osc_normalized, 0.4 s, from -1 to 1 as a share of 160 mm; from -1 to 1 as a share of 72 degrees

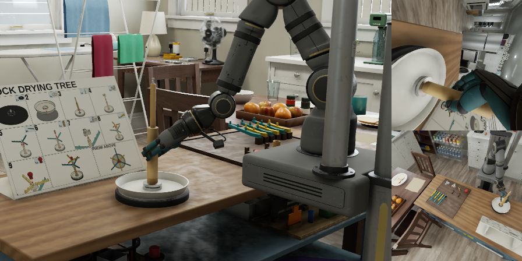R 392 274 108, 74 7 -67, -9 100 0, 22, tips 13 21 104, 17 56 105, 4 56 105. Base. Camera -724 1235 495, 69 -69 -21, -70 -71 2

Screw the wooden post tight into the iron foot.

[0.011, 0.012, 0.001, 0.004, 0.001, -0.471, 0.82, 0.000, 0.000, 0.000, 0.000, 0.000, 0.000, 0.000, 0.000, 0.000, 0.000, 0.000, 0.000]
